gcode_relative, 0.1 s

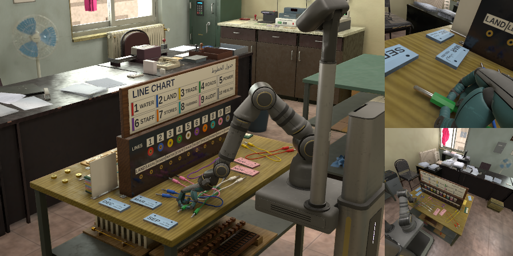R 402 320 3, -4 45 -89, 100 9 0, 2, tips 15 28 90, 15 49 91, 5 37 59. Base. Camera -736 1706 942, 59 -74 -32, -79 -62 -1

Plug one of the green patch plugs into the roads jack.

G91 G1 X2.9 Y-2.8 Z7.9 A0.0 B0.0 C0.0 S0.0
M100 (middle) 0.0 0.0 -1.5
